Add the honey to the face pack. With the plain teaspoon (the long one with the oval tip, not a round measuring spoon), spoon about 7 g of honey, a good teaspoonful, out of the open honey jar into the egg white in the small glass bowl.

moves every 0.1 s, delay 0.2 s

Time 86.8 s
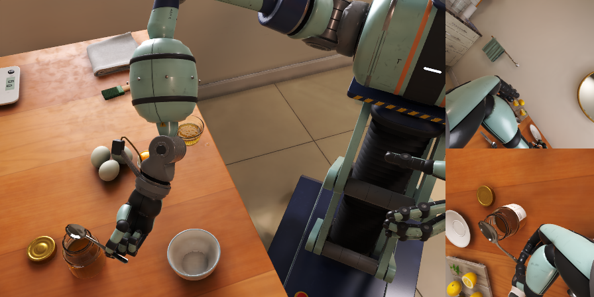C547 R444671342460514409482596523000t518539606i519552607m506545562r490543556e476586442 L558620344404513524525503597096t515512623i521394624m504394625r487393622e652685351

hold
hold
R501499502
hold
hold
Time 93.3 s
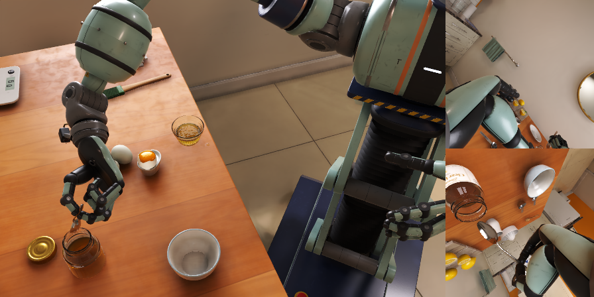C547 R435644346468499405579556473000t518539606i519552607m506545562r490543556e476583454 L558620344404513524525503597096t515512623i521394624m504394625r487393622e652685351

hold
hold
hold
hold
hold
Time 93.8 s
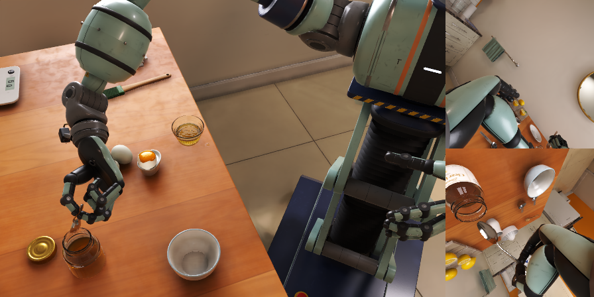C547 R435644346468499405579556473000t518539606i519552607m506545562r490543556e476583454 L558620344404513524525503597096t515512623i521394624m504394625r487393622e652685351

hold
hold
hold
hold
hold
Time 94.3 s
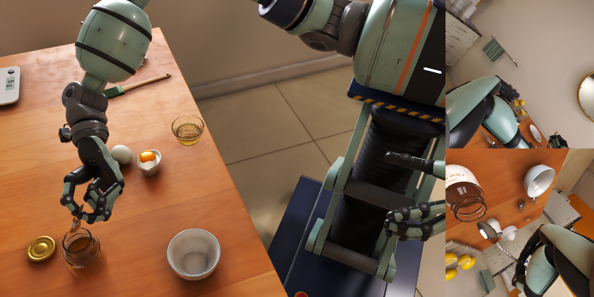C547 R435644346468499405579556473000t518539606i519552607m506545562r490543556e476583454 L558620344404513524525503597096t515512623i521394624m504394625r487393622e652685351

hold
hold
hold
hold
hold
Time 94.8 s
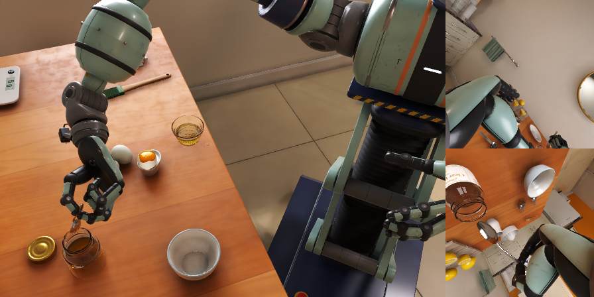C547 R435644346468499405579556473000t518539606i519552607m506545562r490543556e476583454 L558620344404513524525503597096t515512623i521394624m504394625r487393622e652685351

hold
hold
hold
hold
hold
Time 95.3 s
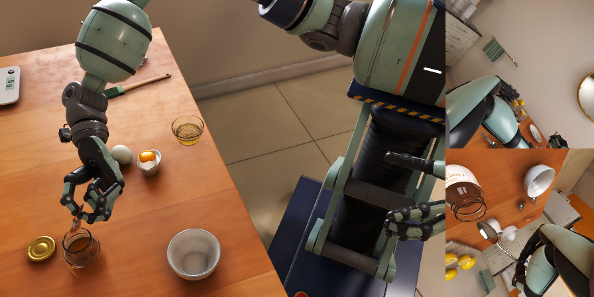C547 R435644346468499405579556473000t518539606i519552607m506545562r490543556e476583454 L558620344404513524525503597096t515512623i521394624m504394625r487393622e652685351

hold
hold
hold
hold
hold
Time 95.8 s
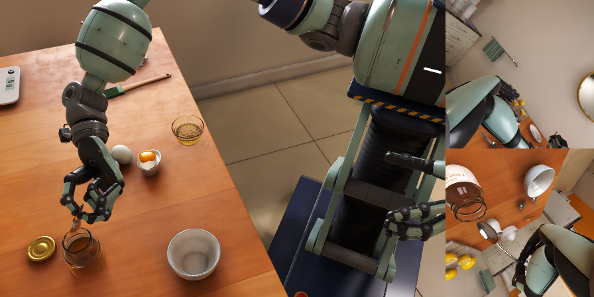C547 R435644346468499405579556473000t518539606i519552607m506545562r490543556e476583454 L558620344404513524525503597096t515512623i521394624m504394625r487393622e652685351

hold
hold
hold
hold
hold
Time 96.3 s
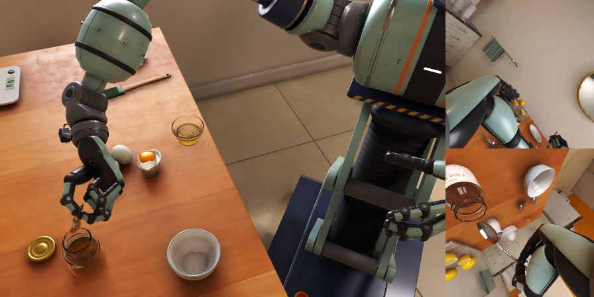C547 R435644346468499405579556473000t518539606i519552607m506545562r490543556e476583454 L558620344404513524525503597096t515512623i521394624m504394625r487393622e652685351

hold
hold
hold
hold
hold
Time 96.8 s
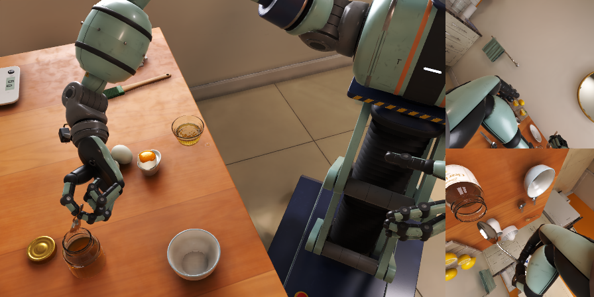C547 R435644346468499405579556473000t518539606i519552607m506545562r490543556e476583454 L558620344404513524525503597096t515512623i521394624m504394625r487393622e652685351

hold
hold
hold
hold
hold
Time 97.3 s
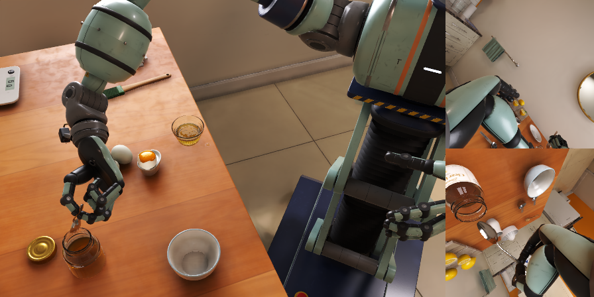C547 R435644346468499405579556473000t518539606i519552607m506545562r490543556e476583454 L558620344404513524525503597096t515512623i521394624m504394625r487393622e652685351

hold
hold
hold
hold
hold
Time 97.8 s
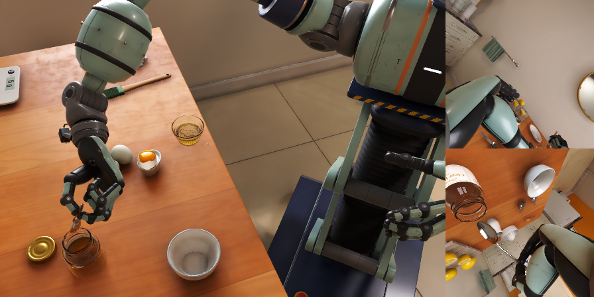C547 R435644346468499405579556473000t518539606i519552607m506545562r490543556e476583454 L558620344404513524525503597096t515512623i521394624m504394625r487393622e652685351

hold
hold
hold
hold
hold
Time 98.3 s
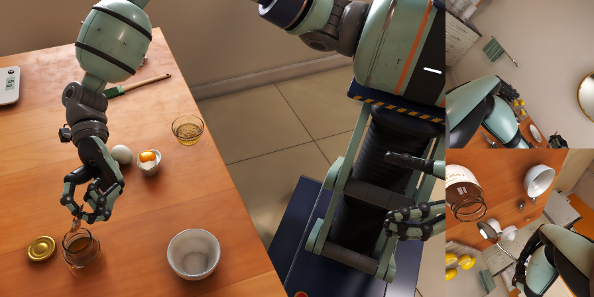C547 R435644346468499405579556473000t518539606i519552607m506545562r490543556e476583454 L558620344404513524525503597096t515512623i521394624m504394625r487393622e652685351

hold
hold
hold
hold
hold
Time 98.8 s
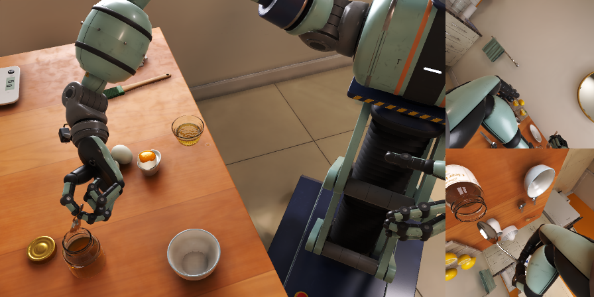C547 R435644346468499405579556473000t518539606i519552607m506545562r490543556e476583454 L558620344404513524525503597096t515512623i521394624m504394625r487393622e652685351

hold
hold
hold
hold
hold
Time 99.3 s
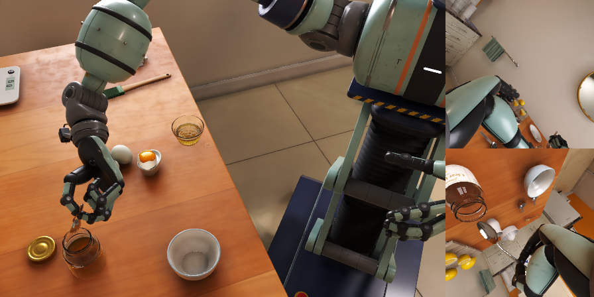C547 R435644346468499405579556473000t518539606i519552607m506545562r490543556e476583454 L558620344404513524525503597096t515512623i521394624m504394625r487393622e652685351

hold
hold
hold
hold
hold
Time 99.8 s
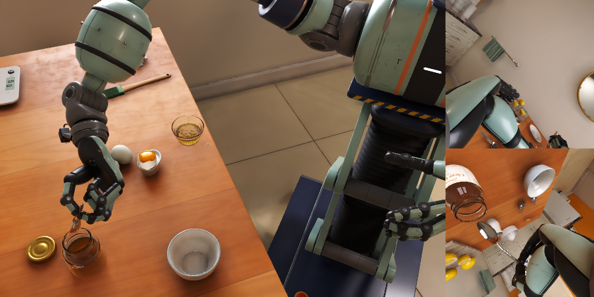C547 R435644346468499405579556473000t518539606i519552607m506545562r490543556e476583454 L558620344404513524525503597096t515512623i521394624m504394625r487393622e652685351

hold
hold
hold
hold
hold
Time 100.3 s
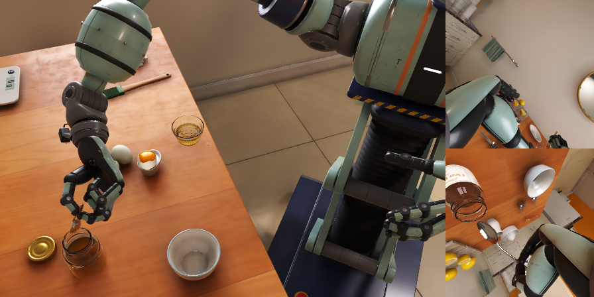C547 R435644346468499405579556473000t518539606i519552607m506545562r490543556e476583454 L558620344404513524525503597096t515512623i521394624m504394625r487393622e652685351

hold
hold
hold
hold
hold
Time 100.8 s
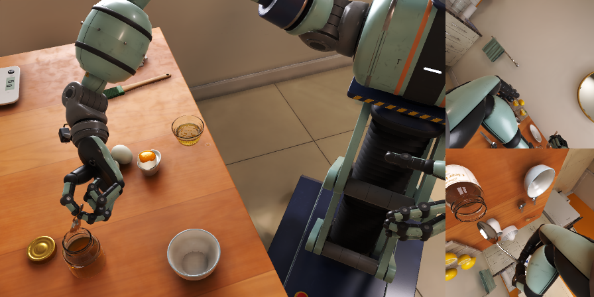C547 R435644346468499405579556473000t518539606i519552607m506545562r490543556e476583454 L558620344404513524525503597096t515512623i521394624m504394625r487393622e652685351

hold
hold
hold
hold
hold
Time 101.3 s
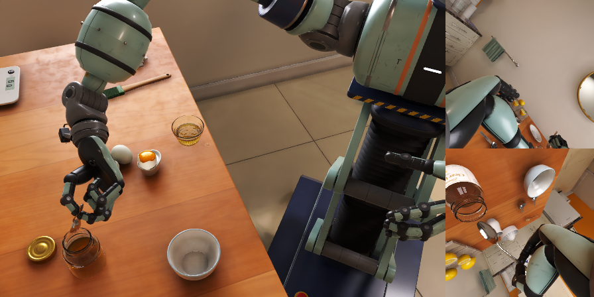C547 R435644346468499405579556473000t518539606i519552607m506545562r490543556e476583454 L558620344404513524525503597096t515512623i521394624m504394625r487393622e652685351

hold
hold
hold
hold
hold
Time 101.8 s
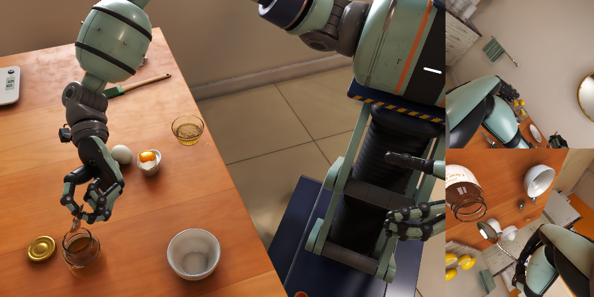C547 R435644346468499405579556473000t518539606i519552607m506545562r490543556e476583454 L558620344404513524525503597096t515512623i521394624m504394625r487393622e652685351

hold
hold
hold
hold
hold
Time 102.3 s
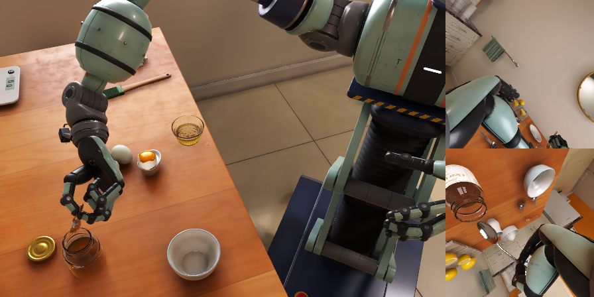C547 R435644346468499405579556473000t518539606i519552607m506545562r490543556e476583454 L558620344404513524525503597096t515512623i521394624m504394625r487393622e652685351

hold
hold
hold
hold
hold
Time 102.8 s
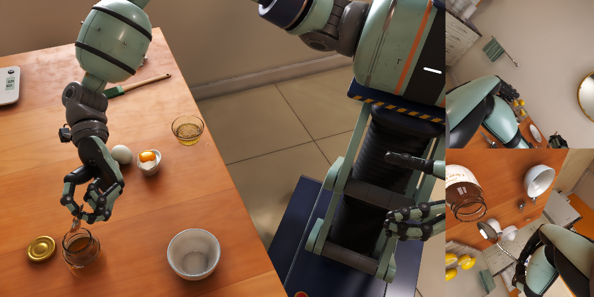C547 R435644346468499405579556473000t518539606i519552607m506545562r490543556e476583454 L558620344404513524525503597096t515512623i521394624m504394625r487393622e652685351

hold
hold
hold
hold
hold
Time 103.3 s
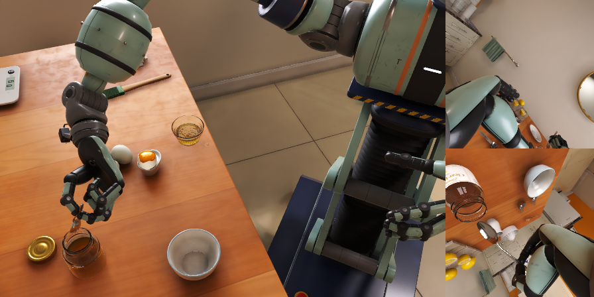C547 R435644346468499405579556473000t518539606i519552607m506545562r490543556e476583454 L558620344404513524525503597096t515512623i521394624m504394625r487393622e652685351

hold
hold
hold
hold
hold
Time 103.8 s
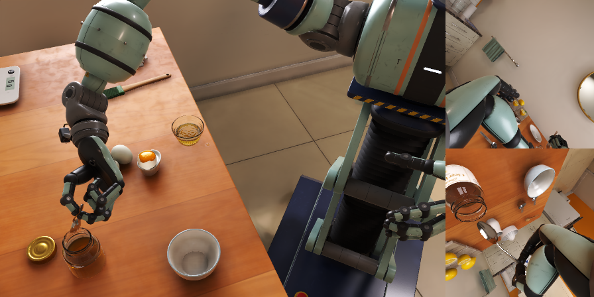C547 R435644346468499405579556473000t518539606i519552607m506545562r490543556e476583454 L558620344404513524525503597096t515512623i521394624m504394625r487393622e652685351

hold
hold
hold
hold
hold
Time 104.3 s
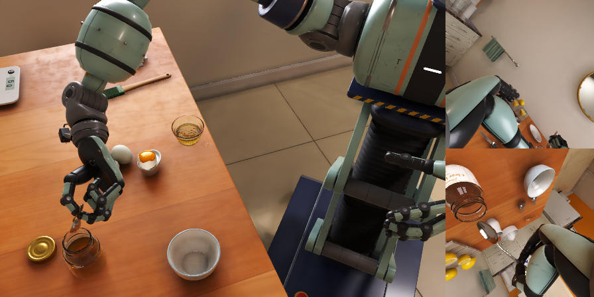C547 R435644346468499405579556473000t518539606i519552607m506545562r490543556e476583454 L558620344404513524525503597096t515512623i521394624m504394625r487393622e652685351

hold
hold
hold
hold
hold
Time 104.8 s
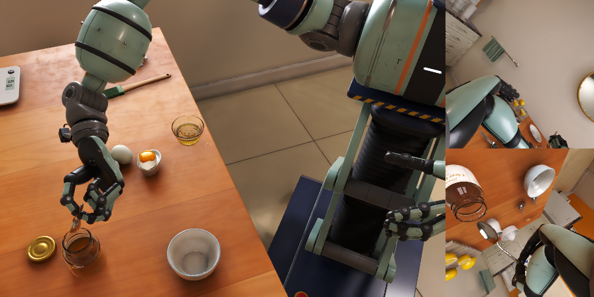C547 R435644346468499405579556473000t518539606i519552607m506545562r490543556e476583454 L558620344404513524525503597096t515512623i521394624m504394625r487393622e652685351

hold
hold
hold
hold
hold
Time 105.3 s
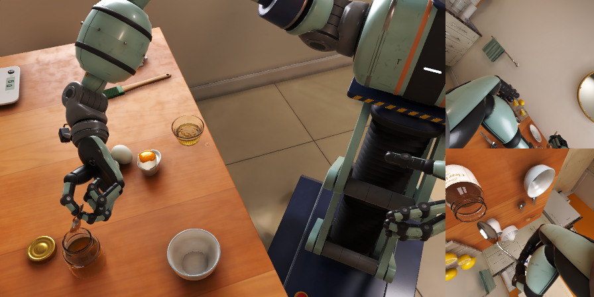C547 R435644346468499405579556473000t518539606i519552607m506545562r490543556e476583454 L558620344404513524525503597096t515512623i521394624m504394625r487393622e652685351

hold
hold
hold
hold
hold
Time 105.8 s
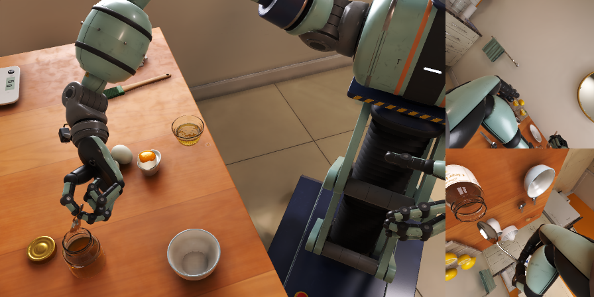C547 R435644346468499405579556473000t518539606i519552607m506545562r490543556e476583454 L558620344404513524525503597096t515512623i521394624m504394625r487393622e652685351

hold
hold
hold
hold
hold
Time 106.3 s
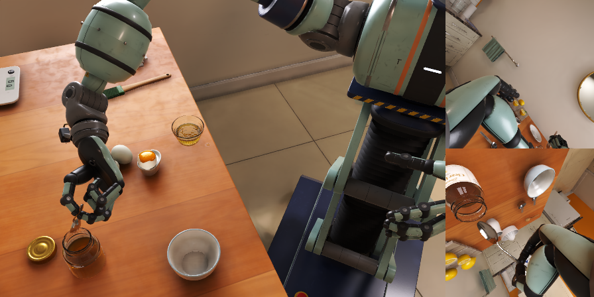C547 R435644346468499405579556473000t518539606i519552607m506545562r490543556e476583454 L558620344404513524525503597096t515512623i521394624m504394625r487393622e652685351

hold
hold
hold
hold
hold
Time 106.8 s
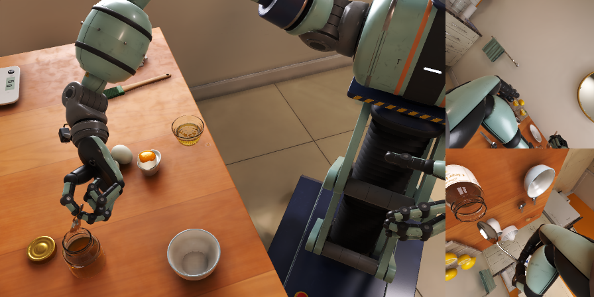C547 R435644346468499405579556473000t518539606i519552607m506545562r490543556e476583454 L558620344404513524525503597096t515512623i521394624m504394625r487393622e652685351

hold
hold
hold
hold
hold
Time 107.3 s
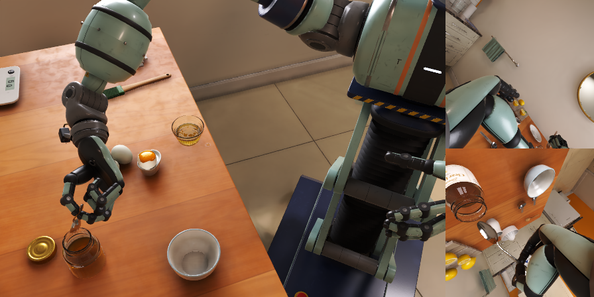C547 R435644346468499405579556473000t518539606i519552607m506545562r490543556e476583454 L558620344404513524525503597096t515512623i521394624m504394625r487393622e652685351

hold
hold
hold
hold
hold
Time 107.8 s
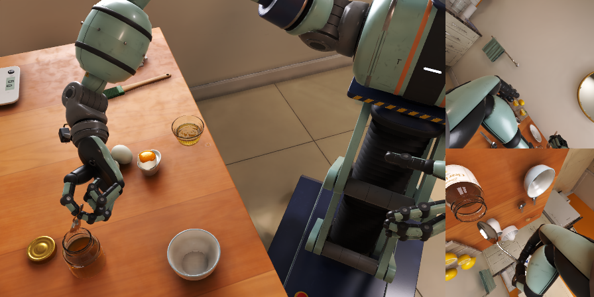C547 R435644346468499405579556473000t518539606i519552607m506545562r490543556e476583454 L558620344404513524525503597096t515512623i521394624m504394625r487393622e652685351

hold
hold
hold
hold
hold
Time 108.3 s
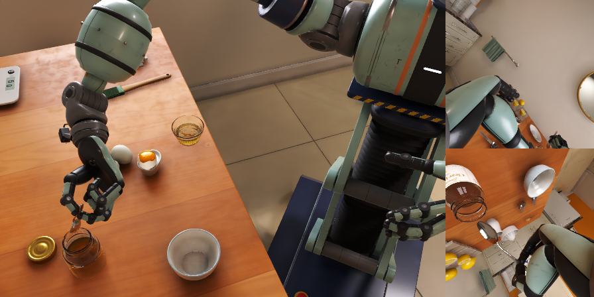C547 R435644346468499405579556473000t518539606i519552607m506545562r490543556e476583454 L558620344404513524525503597096t515512623i521394624m504394625r487393622e652685351

hold
hold
hold
hold
hold
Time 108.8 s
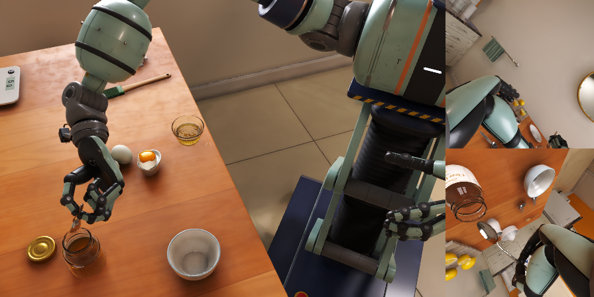C547 R435644346468499405579556473000t518539606i519552607m506545562r490543556e476583454 L558620344404513524525503597096t515512623i521394624m504394625r487393622e652685351

hold
hold
hold
hold
hold
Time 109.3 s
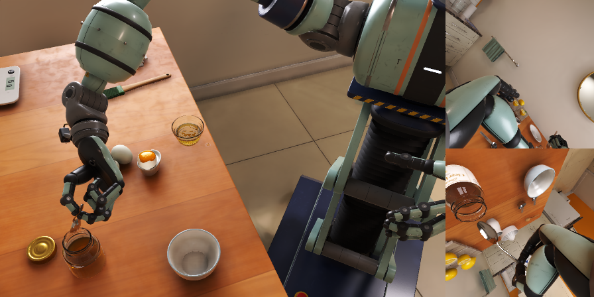C547 R435644346468499405579556473000t518539606i519552607m506545562r490543556e476583454 L558620344404513524525503597096t515512623i521394624m504394625r487393622e652685351

hold
hold
hold
hold
hold
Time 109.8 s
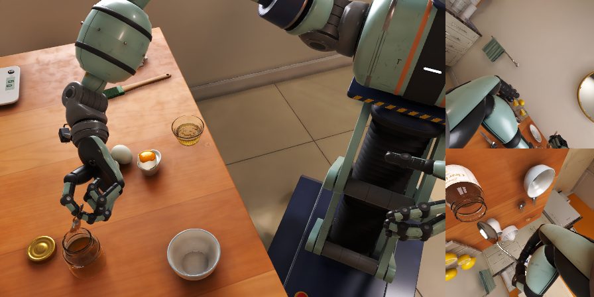C547 R435644346468499405579556473000t518539606i519552607m506545562r490543556e476583454 L558620344404513524525503597096t515512623i521394624m504394625r487393622e652685351

hold
hold
hold
hold
hold
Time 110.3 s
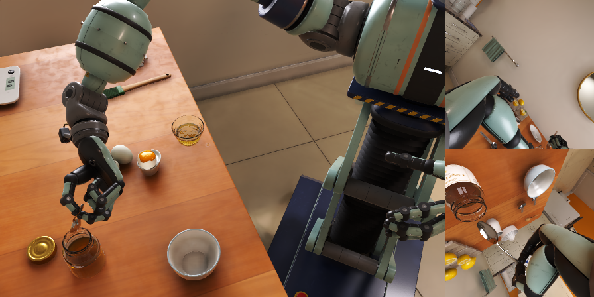C547 R435644346468499405579556473000t518539606i519552607m506545562r490543556e476583454 L558620344404513524525503597096t515512623i521394624m504394625r487393622e652685351

hold
hold
hold
hold
hold
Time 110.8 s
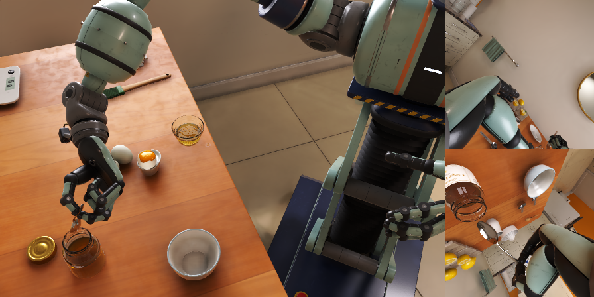C547 R435644346468499405579556473000t518539606i519552607m506545562r490543556e476583454 L558620344404513524525503597096t515512623i521394624m504394625r487393622e652685351

hold
hold
hold
hold
hold
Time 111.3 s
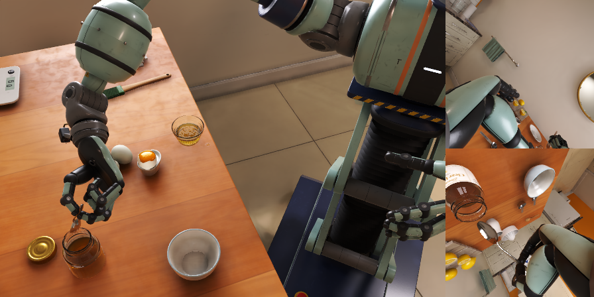C547 R435644346468499405579556473000t518539606i519552607m506545562r490543556e476583454 L558620344404513524525503597096t515512623i521394624m504394625r487393622e652685351

hold
hold
hold
R500500502499500499500
R499503503499500497500
